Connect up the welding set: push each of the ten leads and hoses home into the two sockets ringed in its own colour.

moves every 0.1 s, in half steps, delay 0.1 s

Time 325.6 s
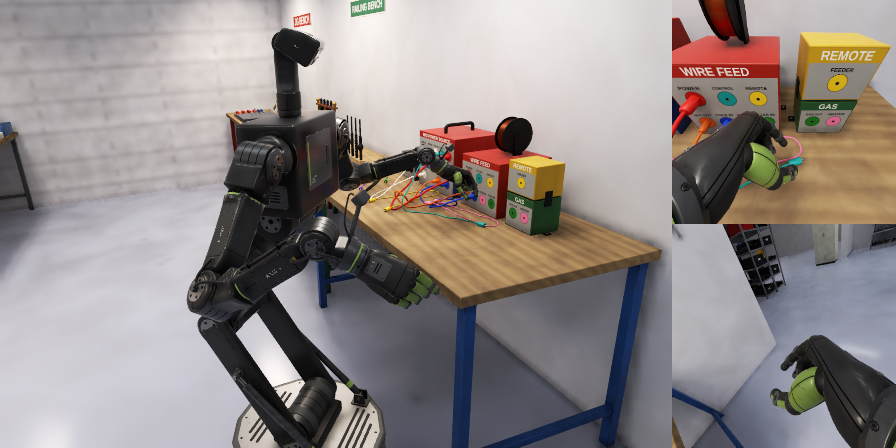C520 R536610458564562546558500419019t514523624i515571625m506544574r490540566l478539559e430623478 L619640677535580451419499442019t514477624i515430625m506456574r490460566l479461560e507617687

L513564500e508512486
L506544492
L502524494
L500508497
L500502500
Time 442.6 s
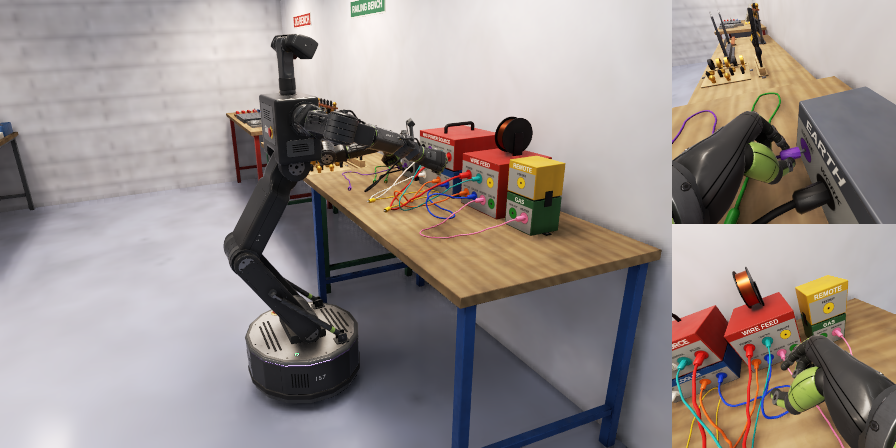C520 R587611690517561577598500479019t515523624i515571625m506543574r490540566l479539560e501560611 L577652859552583519534501406003t516465624i516440625m507455562r490457555l478458550e485622820

L491494496t504470487i506530485
L491490496t503478491i504523490m500500499
Lt502486495i502515494l500499500
hold
Lm500500501
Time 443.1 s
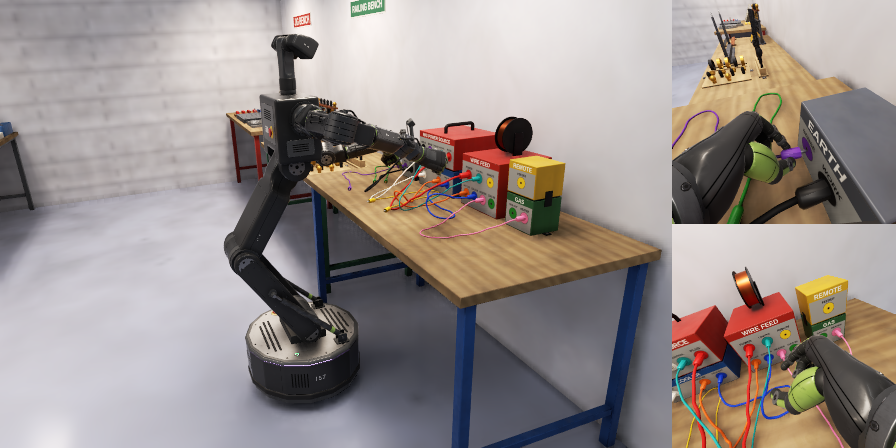C520 R587611690517561577598500479019t515523624i515571625m506543574r490540566l479539560e501560611 L577651858552583519533501406004t516466624i518440625m507455562r490457555l478458550e484623820

hold
hold
L499498502500500497500
L499500504501500496500
L499500504
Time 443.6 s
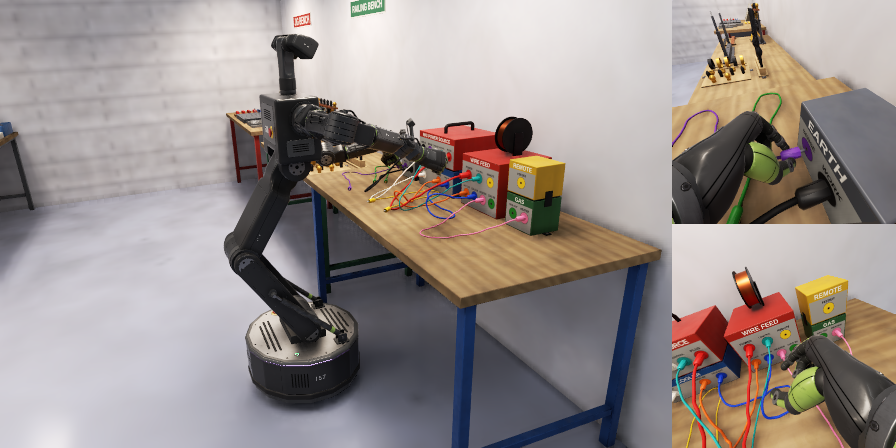C520 R587611690517561577598500479019t515523624i515571625m506543574r490540566l479539560e501560611 L577651859553583519533500406004t516466624i516440625m507455562r490457555l478458550e484623820

L500498503501500498500
L503498502
L503498502
hold
hold
